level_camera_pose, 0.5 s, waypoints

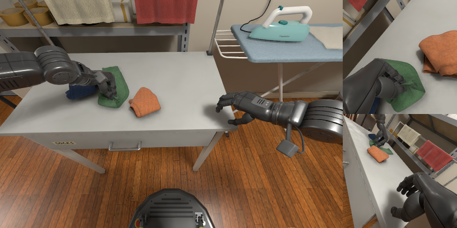R 183 375 257, -27 92 28, -66 -39 65, 40, tips 15 19 125, 21 74 125, 4 75 125, -13 75 122, -27 77 109. L -242 406 377, -1 100 -4, -29 -5 -96, 0, tips 15 -37 126, 22 -52 126, 3 -52 126, -13 -47 122, -27 -49 109. Base. Head 0 46. Camera 1253, 0 82 57, 100 0 0
R546594314473592528434461565040t500500500i500500500m500500500r500500500l500500500 L440601344499600496471495404000t500500500i500500500m500500500r500500500l500500500 B500500500 E500500

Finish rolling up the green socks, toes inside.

Rt500500499r500501500 L439596343500600498470498405000t505460479i497523489m502512493
